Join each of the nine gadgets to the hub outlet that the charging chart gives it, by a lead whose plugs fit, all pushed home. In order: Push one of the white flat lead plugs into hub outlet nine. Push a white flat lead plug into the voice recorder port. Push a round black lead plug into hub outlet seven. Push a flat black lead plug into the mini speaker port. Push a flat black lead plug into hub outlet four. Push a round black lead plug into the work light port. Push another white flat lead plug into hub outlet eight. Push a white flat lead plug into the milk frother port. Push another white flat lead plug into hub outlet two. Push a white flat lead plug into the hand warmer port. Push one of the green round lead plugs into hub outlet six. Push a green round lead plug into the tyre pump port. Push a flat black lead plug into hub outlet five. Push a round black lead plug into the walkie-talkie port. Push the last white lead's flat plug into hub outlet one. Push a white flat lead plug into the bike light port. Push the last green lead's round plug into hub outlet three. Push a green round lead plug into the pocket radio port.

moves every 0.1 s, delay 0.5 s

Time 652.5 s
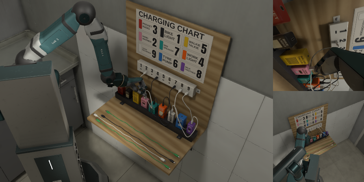C543 R510755520555578469569479569000t512545624i516554626m506545563e446631511

R499506500t504513495i503483493m500500501
R499504500t504500498i501495497m500499505
R499501500t503486500i499509499m500499509
R499499500t503482501i499516500m500499509
R499497500t503481502i499515500m500500503
R498495501t501490501m500500502
R496493502t500497500i499501500m500500502
R493490504501499500500i500499500
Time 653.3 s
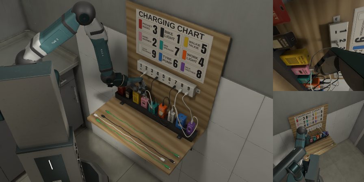C543 R510755520555578469569479569000t512545624i516554626m506544564e446631511

R489485506502499501500t500501500i500498500m500500502
R483482509504500503500
R474480515508502508500
R464481521512504513500
R457482526516507517500
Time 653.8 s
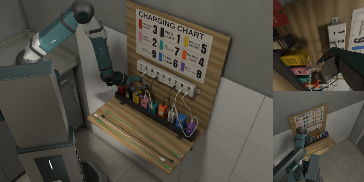C543 R509753521554578469569479569016t515525625i515569625m506543572e444629511

R454484528516508520500
R460488525513508518500
R471492519509506513500
R485496511505503508500
hold
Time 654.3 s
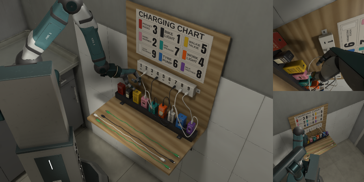C543 R497744528545587477573479565015t515526625i515568625m506543574e432617512

R499500502
R500500501500500500500
B499500501
B495500504
B487500511
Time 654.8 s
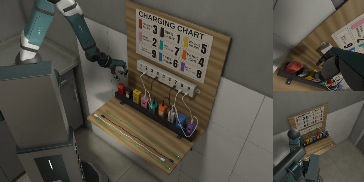C543 R479738538519598492584488552014t515526625i515568625m506543574e417608513

R500500499 B478499522
B468499535
B459498544
R500500500 B452497551
B445496556
